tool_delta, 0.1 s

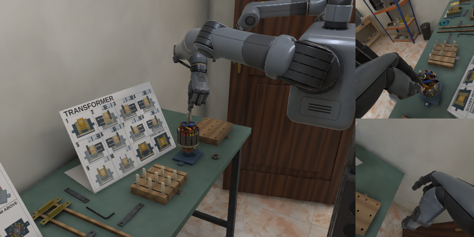R 210 388 1471, 0 100 0, -81 0 59, 50, tips 16 1 124, 28 91 126, 6 44 75, -13 40 66. L 52 497 1176, -24 97 -2, -32 -7 94, 0, tips 16 -37 123, 24 -51 125, 6 -44 64, -13 -42 57. Base. Camera 704, 0 42 91, 100 0 0

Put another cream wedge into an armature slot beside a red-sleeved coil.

R500500500500500500499t500500500i500500500m500500500r500500500 L501499504499498499501t503492497i499508497m500499499r500499499 B500500500
